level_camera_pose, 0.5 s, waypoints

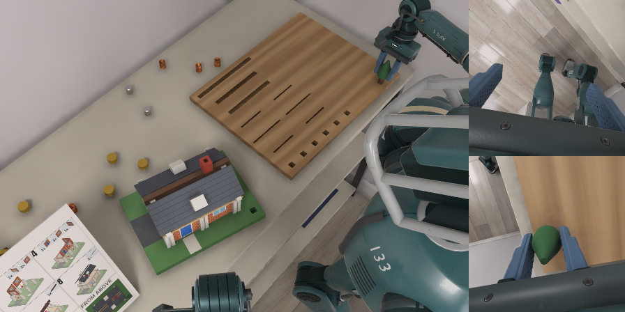R 432 1053 956, -14 98 -15, -72 0 70, 33. L -20 853 188, 0 100 0, 18 0 98, 110. Base. Camera 1114, 0 84 54, 100 0 0
R608763489486598485428500570033 L495713297500600500518500598110 B500500500

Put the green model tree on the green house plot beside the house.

R607758488486598485429500570028
